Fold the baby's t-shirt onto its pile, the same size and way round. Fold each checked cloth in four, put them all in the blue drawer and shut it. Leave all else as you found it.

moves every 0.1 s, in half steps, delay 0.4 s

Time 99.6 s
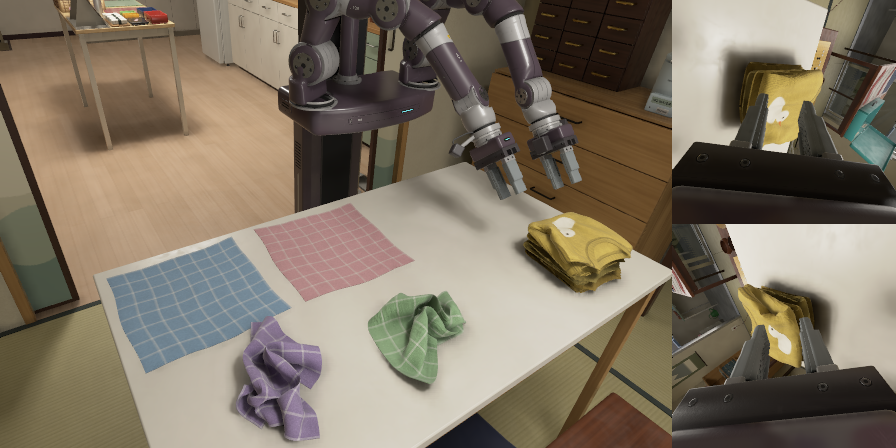C534 R605625473542573447464567564037e533537528 L641624486534576444541435436037e594533561

Re520478488 Le508488488
Le510488484
R494496502504500502500 L500492500504500500500
R482482502514504508500 L500482504514500506500
R470472502520506512503 L498474506522498512503
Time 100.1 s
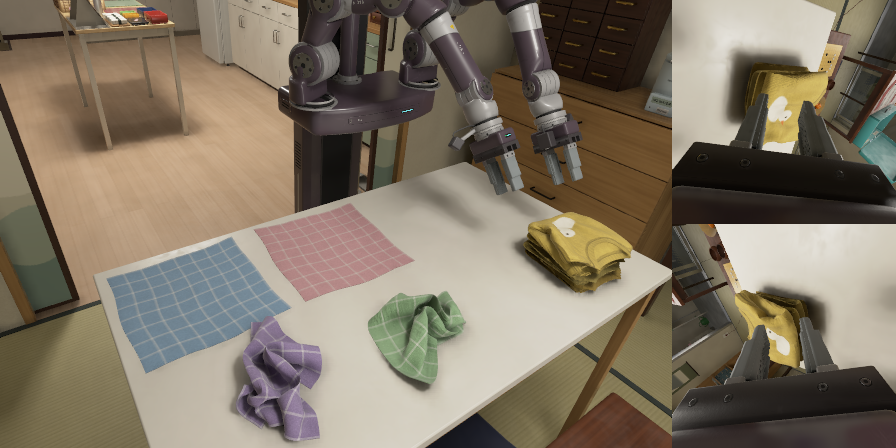C534 R603623473539577450463563568037e536530526 L640623487531580449543440433037e598525556

R468472502522506514500 L496472504522500516500
R468476504522508512500e498484490 L498472504520500514500e508482488
R468476506522508510500 L498474506520500512500
R468476506520506508500 L496478506518500510500
R468480506516506508500 L498478504514500506500
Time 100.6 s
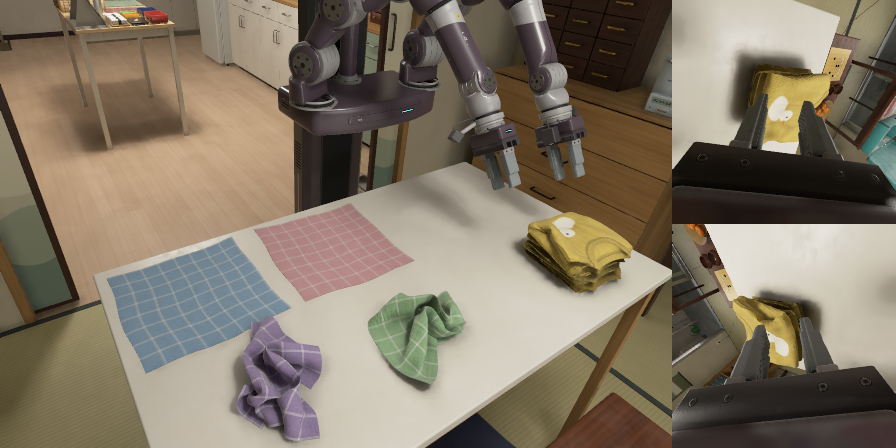C534 R599619473532585458461553576041e537521523 L640619487527587458547450427040e598522555

R468480504512508506500 L498480502510498506500
R466480504510508504500 L498482502508496506500
R464484504510510504500 L496486502508494506500
R462484502510514504500 L496486500506492506500
R458484500508516504500 L496486498504488508500
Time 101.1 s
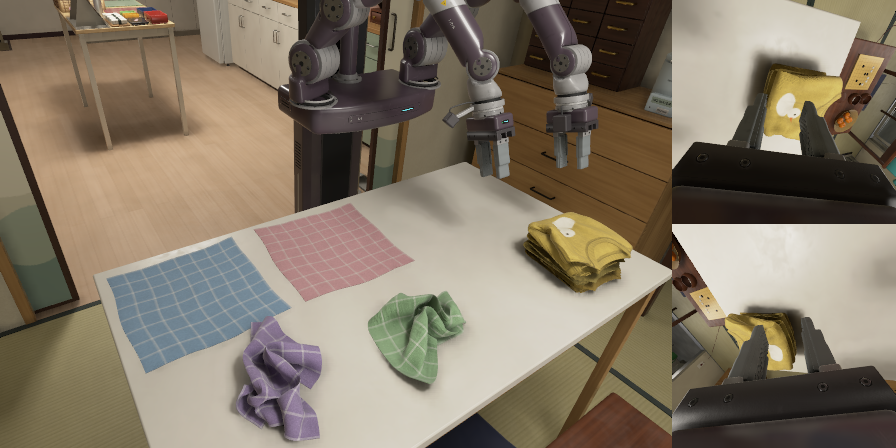C534 R592614474523593470463537585040e533517522 L640613488518594472551467420040e599521553

R454484502508520504500 L494488498502484508500
R452484502508522504500 L494486496502482510500
R450484499508524502500 L492486496502478510500
R448486499508526502500 L492488496500474510500
R446484499508526502500 L490488494498472510500
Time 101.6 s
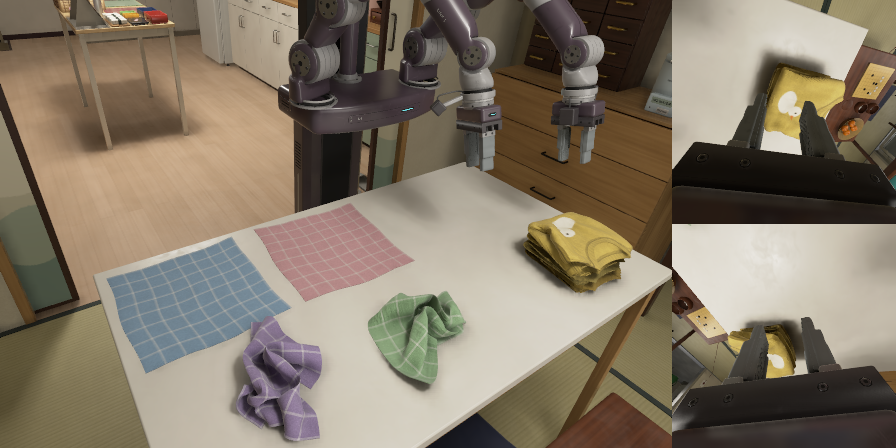C534 R581609474516596477473527593040e526512522 L640609488513597480560476423040e600522552

R444486499508528502500 L490486494498472510500
R444486499508530500500 L490486492496470512500
R444486497508530500500 L490488492494468512500
R444486497508530500500 L492488492494466510500
R444486497506532500500 L492486492492464510500
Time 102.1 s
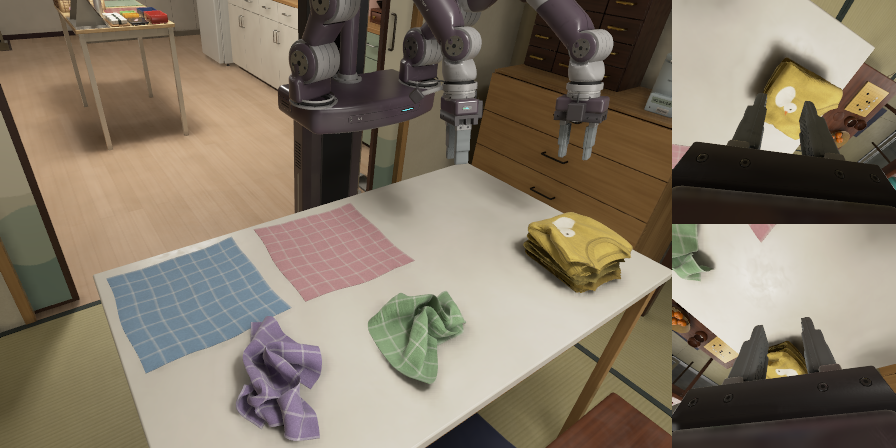C534 R568605474511598481493520598040e520508523 L638607487509598483576482437040e600523551

R444486499506532500500 L490488492492464510500
R444486499506532500500 L490488492492464508500
R444486497506532500500 L490488490490464506500
R446488497506532498500 L490490490488462506500
R448490497504532498500 L492490490490464506500
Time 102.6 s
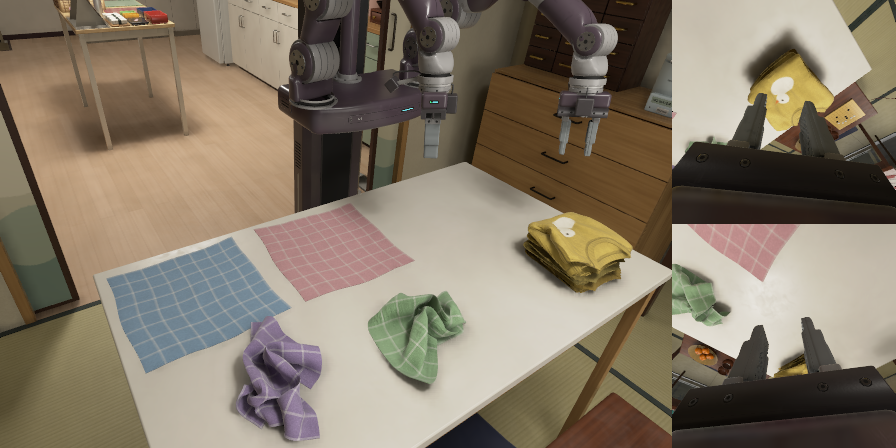C534 R551602473506599486525512596040e510504525 L636603484504598479594489468040e600522551

R450488497504530498500 L494488490490466504500
R452488500504528500500 L494490492488466504500
R454490498504528500500 L494490492488466502500
R456492500504526498500 L494490492490468502500
R460492500502524498500 L494492494492470502500
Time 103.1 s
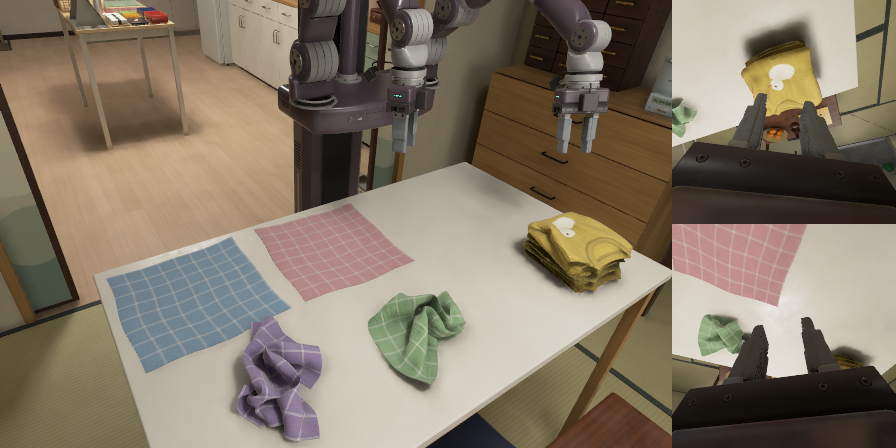C534 R537599473505599490554506584040e503501527 L633601481507596473600494504040e597520552

R464492498502524498500 L496492494492472500500
R468492498502522500500 L496492496492476500500
R470492500500518500500 L496494496492478500500
R474494502500514498500 L496494496494480498500
R480496500502512498500 L498494498494484498500
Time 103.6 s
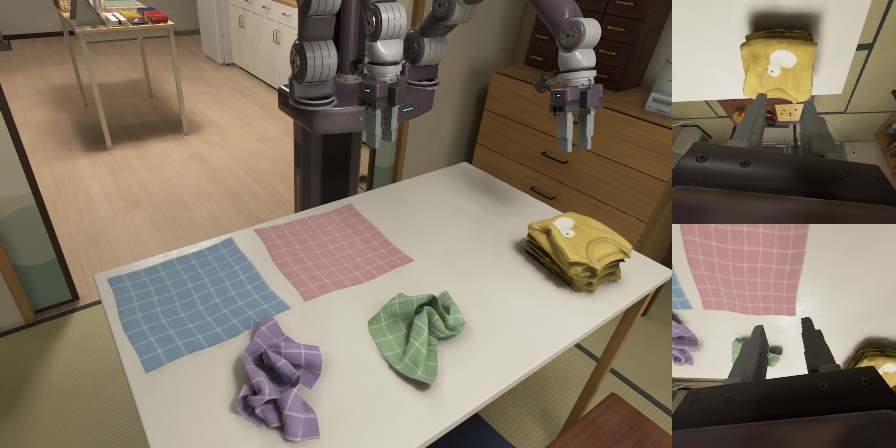C534 R526597472505600492571502570040e499500529 L632599478514594467595497532040e595518553

R484496500502510500500 L498496500496488500500
R490496500500508500500 L498498500498492500500
R494498502
hold
hold
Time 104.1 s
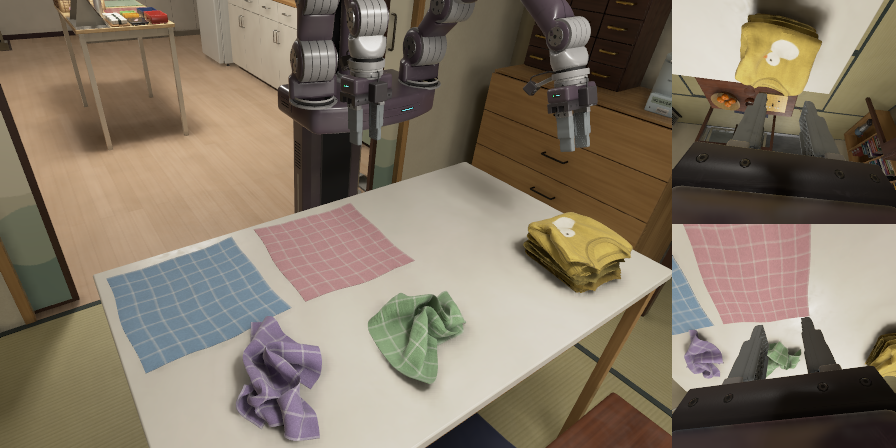C534 R518595471506600492582500557040e496499530 L631598477521591465586499551040e592517554

R500498502
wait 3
R502498502 L500498504
hold
R500498504
hold
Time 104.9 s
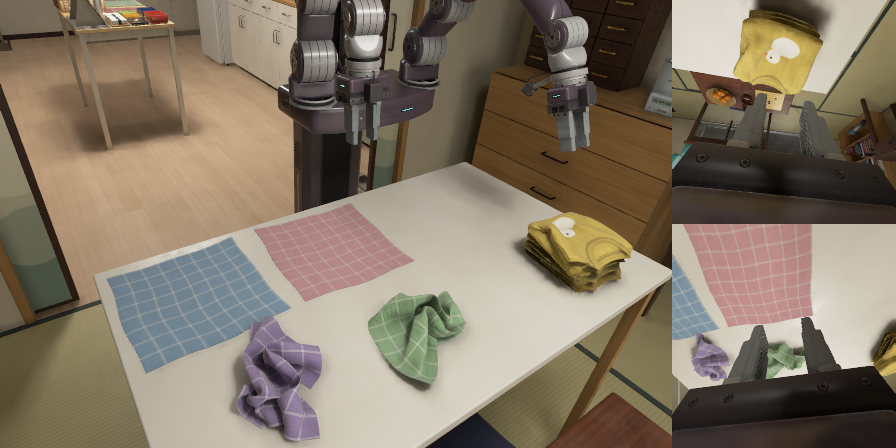C534 R517595471505600492584500554040e495499530 L631598476523591465584500554040e591516553

hold
R504500500e500514504 Le498512504
R510502496498498498497
R518504492494496498500
R526508488492494496500
